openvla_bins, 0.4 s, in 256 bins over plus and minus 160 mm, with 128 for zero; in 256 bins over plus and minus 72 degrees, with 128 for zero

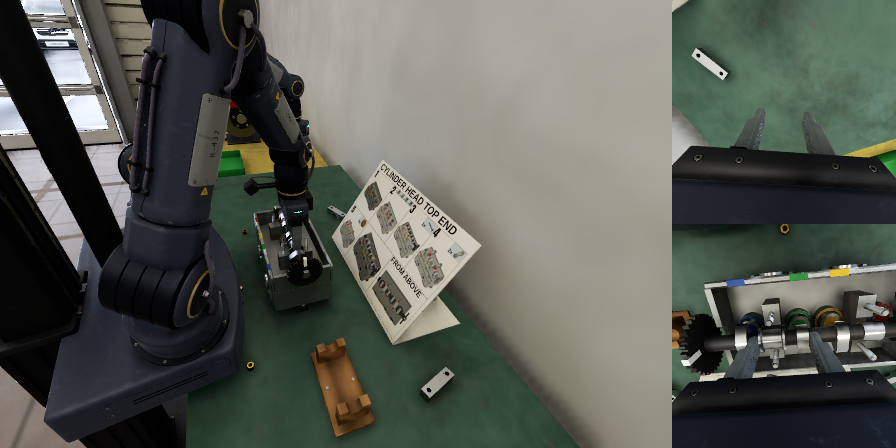R -105 29 749, -6 81 58, -34 -56 75, 61. L -152 -236 1052, -5 81 58, -99 -13 10, 46. Base. Camera 629, 5 -81 -58

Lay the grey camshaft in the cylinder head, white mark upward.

127 139 135 128 128 128 108 128 128 128 128 128 128 106 128 128 128
